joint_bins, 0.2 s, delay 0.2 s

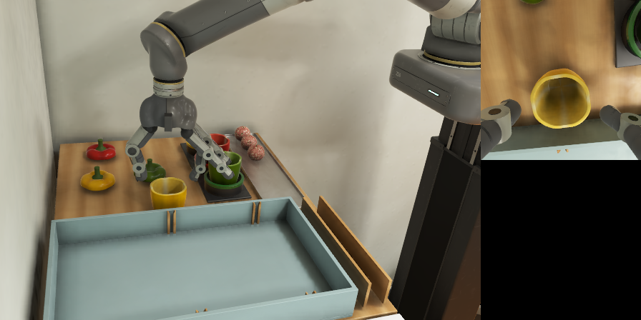R joints -31 69 -54 85 43 70 131, 684 -32 103, 0 0 -100, -98 18 0, 87, tips 0 -56 176, 30 125 157, 0 54 178, -30 125 157. Torso joints 882. Camera 835 862 596, -29 -84 -45, -95 29 7

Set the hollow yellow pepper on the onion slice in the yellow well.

129 133 131 127 133 124 128 145 128 130 128 128 128 128 128 126 128 128 128 128 128
